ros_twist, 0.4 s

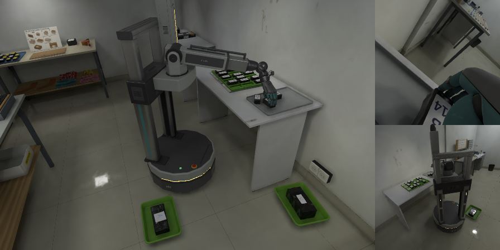R 692 73 792, 0 0 -100, 66 -75 0, 87, tips 16 -2 122, 21 101 120, 4 99 123, -13 99 119, -28 96 102. Base. Camera 701 -1399 1587, -33 75 -57, 93 35 -8

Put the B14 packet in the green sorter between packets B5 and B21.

twist: {linear: {x: -0.121, y: 0.186, z: 0.096}, angular: {x: 0.00, y: 0.01, z: 0.49}}
gripper: {position: 0.072}
thumb: {thumb_x: 0.000, thumb_y: 0.000, thumb_z: 0.000}
index: {index_x: 0.000, index_y: 0.000, index_z: 0.000}
middle: {middle_x: 0.000, middle_y: 0.000, middle_z: 0.000}
ring: {ring_x: 0.000, ring_y: 0.000, ring_z: 0.000}
little: {little_x: 0.000, little_y: 0.000, little_z: 0.000}
cmd_vel: {linear: {x: 0.000, y: 0.000}, angular: {z: 0.000}}
